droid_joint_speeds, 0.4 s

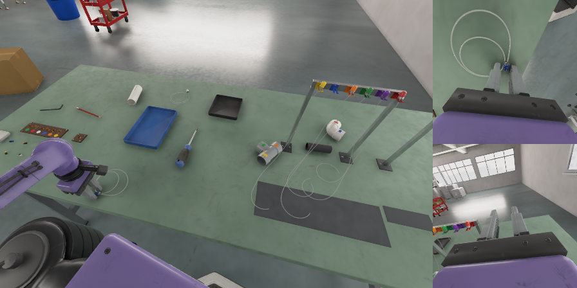R joints 76 77 111 104 -150 -21 -112, 676 -366 355, 98 18 0, 18 -98 0, 30. L joints 99 135 68 127 -75 -98 130, 213 532 14, 0 0 -100, -96 -27 0, 22. Torso joints 754. Base. Head 25 50. Camera 120 33 616, 58 27 -77, 42 -91 0

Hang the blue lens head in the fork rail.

[0.00, 0.00, 0.00, 0.00, 0.00, 0.00, 0.00, 0.69, 0.00, -0.01, 0.00, -0.01, 0.00, 0.00, 0.00, 1.00, 0.000, 0.000, 0.000, 0.000, 0.00, 0.00]
